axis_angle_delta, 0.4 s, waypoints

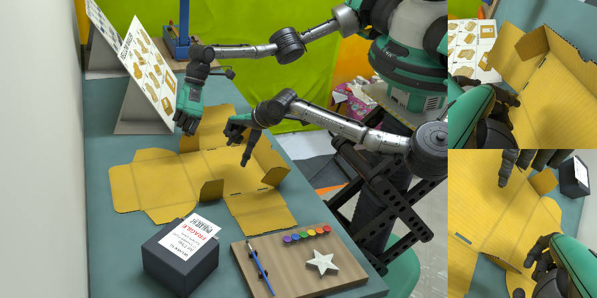R 664 -120 80, 32 -27 -91, 12 96 -25, 17, tips 17 25 107, 17 70 108, 6 44 74, -10 40 67, -21 39 60. L 552 32 81, 40 6 -92, -5 100 4, 64, tips 15 7 125, 15 -101 125, 6 -44 74, -10 -40 66, -21 -39 60. Base. Camera 866 865 689, -26 -79 -56, -96 29 4

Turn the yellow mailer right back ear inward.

right position: 0.0 0.0 0.0; rotation: -0.40 -0.53 0.75 0.1; gripper: 1.7; thumb: 0.0 -0.1 0.0; index: 0.0 0.0 0.0; middle: 0.0 0.0 0.1; ring: -0.1 0.0 0.0; little: 0.1 -0.1 0.0
left position: 0.2 0.0 -6.8; rotation: -0.25 0.07 -0.97 0.6; gripper: 6.4; thumb: 0.1 0.0 0.0; middle: 0.0 0.0 0.0; ring: 0.0 0.0 -0.1; little: 0.0 -0.1 0.0
base: 0.0 0.0 0.0
